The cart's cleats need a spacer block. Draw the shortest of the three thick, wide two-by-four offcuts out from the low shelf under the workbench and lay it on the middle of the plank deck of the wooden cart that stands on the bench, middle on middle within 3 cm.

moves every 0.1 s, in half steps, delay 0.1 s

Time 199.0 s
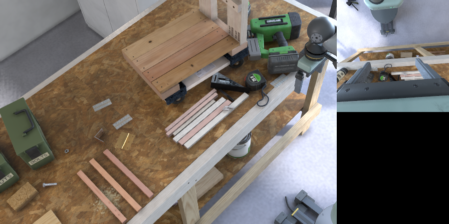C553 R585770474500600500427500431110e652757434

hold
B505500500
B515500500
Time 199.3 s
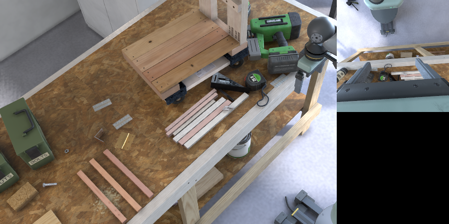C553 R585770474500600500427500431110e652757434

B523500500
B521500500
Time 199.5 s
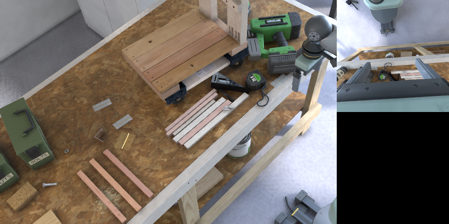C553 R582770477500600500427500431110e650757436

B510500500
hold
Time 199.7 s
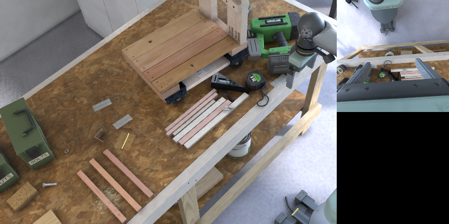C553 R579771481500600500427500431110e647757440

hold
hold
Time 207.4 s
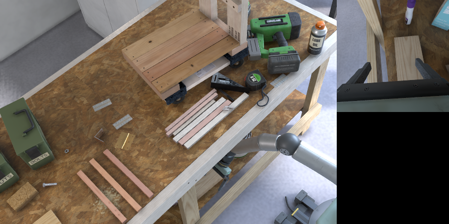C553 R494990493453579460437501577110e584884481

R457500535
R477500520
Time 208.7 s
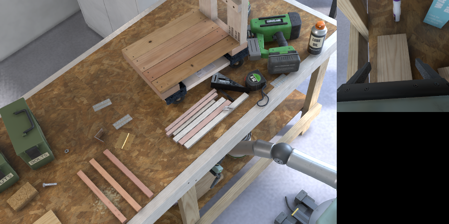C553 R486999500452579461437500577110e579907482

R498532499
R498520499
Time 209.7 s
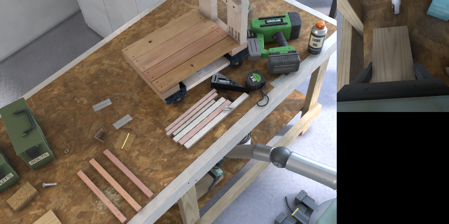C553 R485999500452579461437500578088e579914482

R500472500500500500490
R504450495
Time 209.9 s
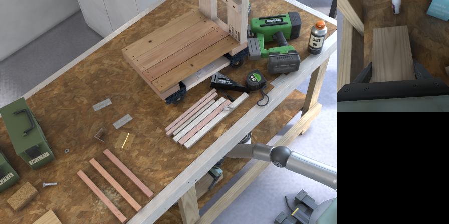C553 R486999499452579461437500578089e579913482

R514434486
R525438474
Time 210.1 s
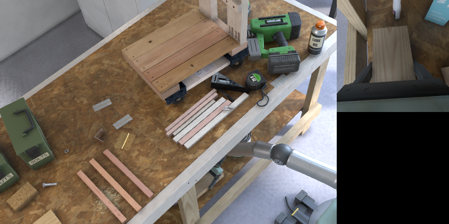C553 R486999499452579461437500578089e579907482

R533460465
R529482470
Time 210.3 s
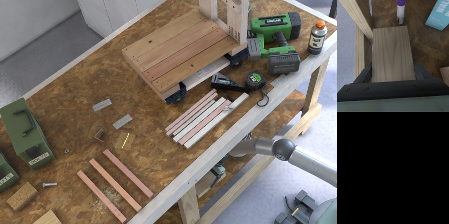C553 R490994495452579462438500578089e580896481

R514492486
hold
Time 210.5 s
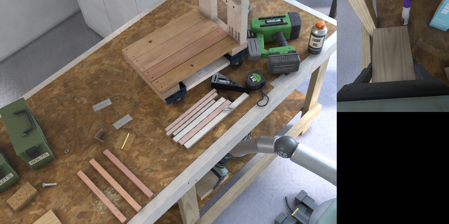C553 R492993492452579462437500578089e582890481

hold
R500498500
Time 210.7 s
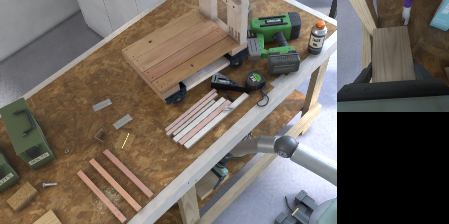C553 R492993492452579461437500578089e582889481

hold
Re491498485
Re486500479
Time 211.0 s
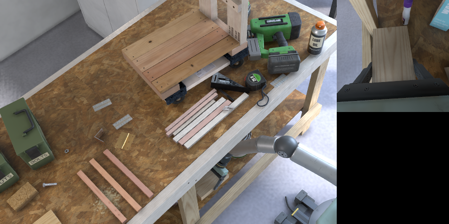C553 R492993492452579461437500578089e582889481

R501498498e488498480
R521498489e500476487
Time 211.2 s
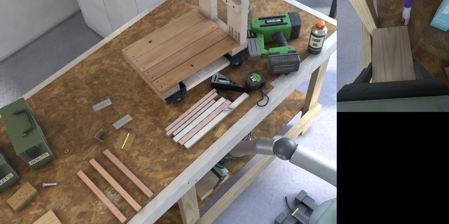C553 R492993492452579461437500578089e580889478

R548496474500498500500
R573494463
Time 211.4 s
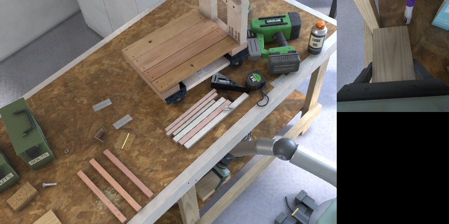C553 R496993490452579461437500578089e580887477

R588492453500498500500
R593492446500496500500
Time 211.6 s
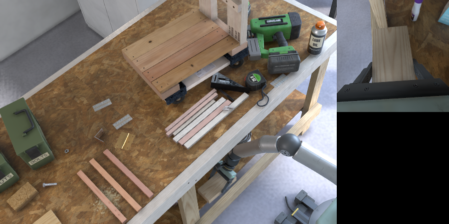C553 R505992486452579461437500577089e583880478

R596492446
R596488446498496499500
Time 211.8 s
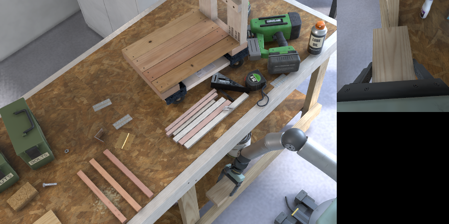C553 R518991478452579461436499577089e590869480

R595482448
R591472450e548444504
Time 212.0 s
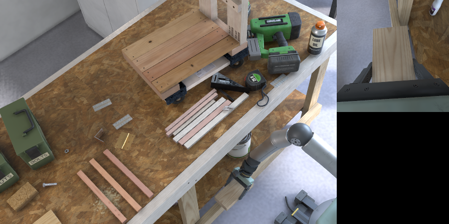C553 R526990474453579460435500576089e593866481

R587460451500502500500e549440496
R580446454500504500500
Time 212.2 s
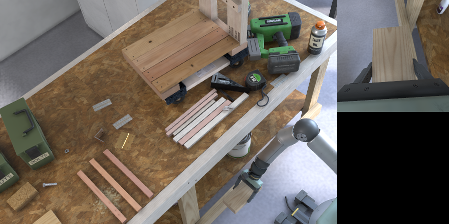C553 R538985467453579461436499577089e602856482

R572434457498506499500
R560420463498508499500
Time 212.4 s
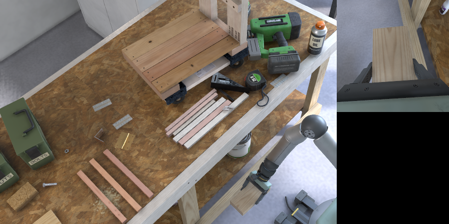C553 R545980463452579462437499578089e605852481

R546408470499510502500
R531400476499512502500
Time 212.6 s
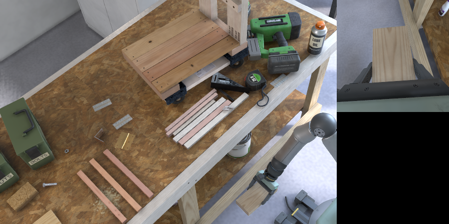C553 R552968459450579464441499580089e616838473

R519394482498514499500
R509392489498516499500
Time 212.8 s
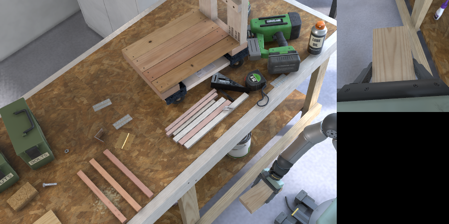C553 R554959457449579466444500583089e620834468

R502392494500516500500
R497390498499516502500
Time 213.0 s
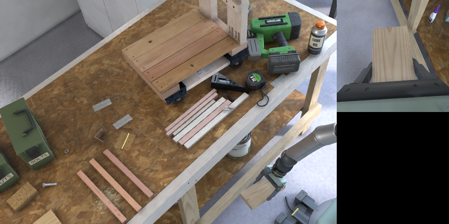C553 R555948456447579469450500586089e629826458

R494390498499516502500
R493390499500516500500
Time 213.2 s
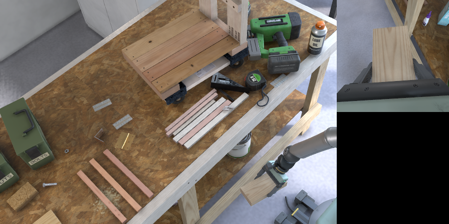C553 R555935456445579472455500589089e638821449

R493390499500516500500
R494390498500516500500
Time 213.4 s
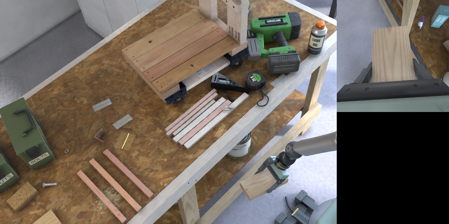C553 R554923456444579476460500592089e646818440

R496392499500518500500
R496392499499518502500
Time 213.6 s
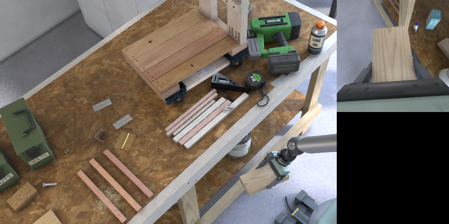C553 R554911456442579480466500594089e654817433

R493390499499516502500
R493394499500516500500
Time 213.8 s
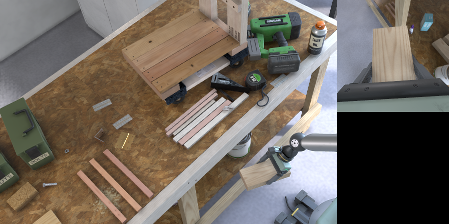C553 R553899455441579483473500596089e660817428

R496400499500516500500
R497414498499512502500
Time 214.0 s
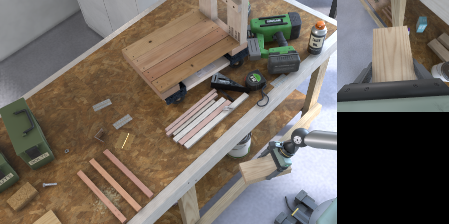C553 R552884455440579488480500598089e666817422

R497436500499510502500
R497464500
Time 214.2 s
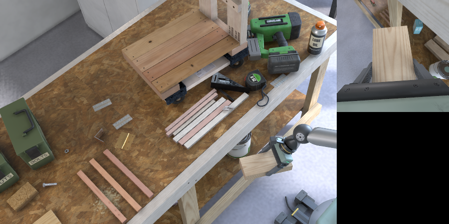C553 R552878455439579490483500599089e667817421

R500486500500502500500
R500498500
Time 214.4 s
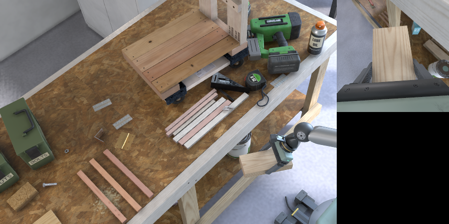C553 R552875455439579491485500599089e668818420

hold
hold
hold
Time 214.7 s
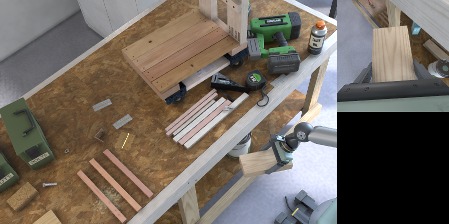C553 R552875455439579491485500599089e668818420

hold
R500494500
R500486500e498488499
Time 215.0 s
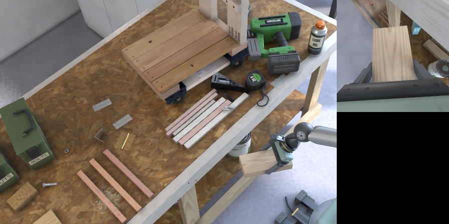C553 R552875455439579491485500599089e668818420

R502478501e498478499
R502472501e500470500
